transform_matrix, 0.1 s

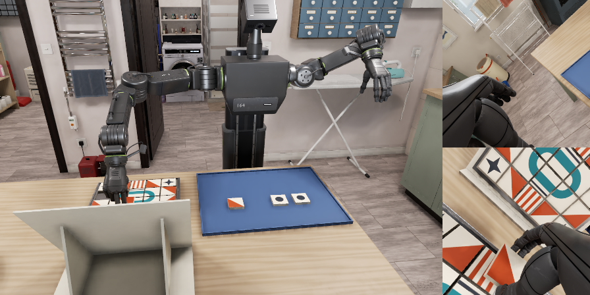R 573 -495 925, -13 1 -99, 99 1 -13, 46, tips 13 9 105, 20 67 106, 6 67 105, -8 35 48, -18 34 44. L 417 323 1187, 0 0 -100, -100 -1 0, 81, tips 13 10 103, 18 -89 104, 3 -90 105, -11 -90 102, -24 -88 86. Base. Camera 1355 -296 1475, -89 11 -44, 12 99 0
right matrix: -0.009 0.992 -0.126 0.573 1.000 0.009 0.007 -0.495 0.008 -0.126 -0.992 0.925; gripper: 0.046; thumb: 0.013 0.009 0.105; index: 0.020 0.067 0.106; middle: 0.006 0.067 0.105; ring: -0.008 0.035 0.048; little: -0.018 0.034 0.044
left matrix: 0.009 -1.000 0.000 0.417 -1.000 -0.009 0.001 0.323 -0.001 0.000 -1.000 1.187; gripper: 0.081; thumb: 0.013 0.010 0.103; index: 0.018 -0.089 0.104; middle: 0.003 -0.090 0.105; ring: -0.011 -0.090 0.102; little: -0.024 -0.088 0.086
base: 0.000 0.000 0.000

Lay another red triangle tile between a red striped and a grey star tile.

right matrix: -0.008 0.991 -0.136 0.570 1.000 0.007 -0.002 -0.534 -0.001 -0.136 -0.991 0.910; gripper: 0.031; thumb: 0.013 0.022 0.104; index: 0.020 0.061 0.105; middle: 0.005 0.061 0.104; ring: -0.008 0.035 0.047
left matrix: 0.009 -1.000 -0.001 0.417 -1.000 -0.009 0.000 0.323 0.000 0.001 -1.000 1.187
